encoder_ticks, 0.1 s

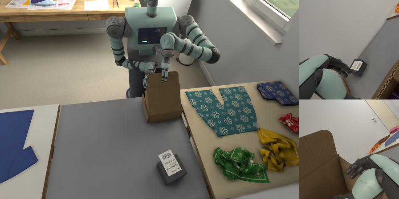R joints -2 1 -51 117 -72 -73 172, 403 -35 944, 93 38 -1, 38 -91 16, 46, tips 13 10 105, 18 69 105, 4 69 106. L joints 83 37 -53 127 86 -130 125, 453 4 1070, 25 -5 -97, -95 20 -26, 58, tips 13 -4 105, 17 -74 105, 4 -74 105. Torso joints 236. Base. Camera 1049 -219 1704, -58 15 -80, 17 98 6
2026,2060,1468,3380,1230,1218,4010,46,13,10,105,18,69,105,4,69,106,2993,2463,1442,3490,3024,572,3472,58,13,-4,105,17,-74,105,4,-74,105,236,0,0,2048

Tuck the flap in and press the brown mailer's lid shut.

2065,2052,1447,3322,1184,1214,4007,50,13,8,104,18,70,105,4,71,105,2993,2463,1442,3490,3024,572,3472,59,13,-3,104,17,-74,105,4,-73,105,236,0,0,2048
